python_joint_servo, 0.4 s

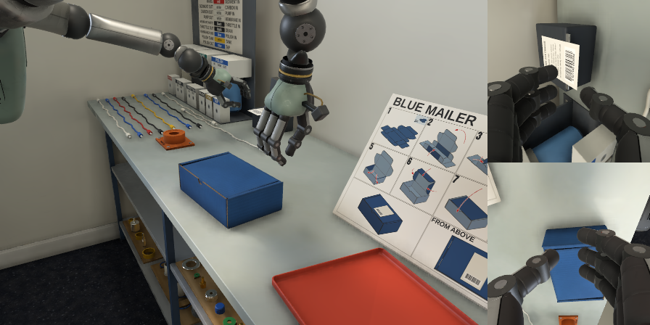R joints 111 36 -117 99 -65 19 -33, 549 -170 985, -2 17 -99, -99 -11 0, 20, tips 0 -20 145, 23 18 146, 0 18 147, -23 18 147. L joints 68 60 -83 78 -23 -19 91, 769 443 933, 78 2 -62, -62 5 -78, 24, tips 0 22 145, 23 -20 146, 0 -20 146, -23 -20 147. Torso joints 756. Base. Camera 142 -783 1265, 43 82 -39, 89 -46 0
right.servo_j([1.937, 0.636, -2.050, 1.731, -1.126, 0.340, -0.579])
right.gripper.move(0.020)
right.move_thumb(0.000, -0.020, 0.145)
right.move_index(0.023, 0.018, 0.146)
right.move_middle(0.000, 0.018, 0.147)
right.move_ring(-0.023, 0.018, 0.147)
left.servo_j([1.190, 1.044, -1.456, 1.365, -0.405, -0.335, 1.591])
left.gripper.move(0.024)
left.move_thumb(0.000, 0.022, 0.145)
left.move_index(0.023, -0.020, 0.146)
left.move_middle(0.000, -0.020, 0.146)
left.move_ring(-0.023, -0.020, 0.147)
torso.move(0.756)
base.move(0.000, 0.000, 0.000)

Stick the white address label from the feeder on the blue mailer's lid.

right.servo_j([1.936, 0.633, -2.050, 1.728, -1.125, 0.340, -0.579])
right.move_index(0.023, 0.019, 0.146)
right.move_middle(0.000, 0.017, 0.147)
right.move_ring(-0.023, 0.018, 0.146)
left.servo_j([1.143, 1.048, -1.450, 1.348, -0.306, -0.315, 1.602])
left.move_middle(0.000, -0.020, 0.147)
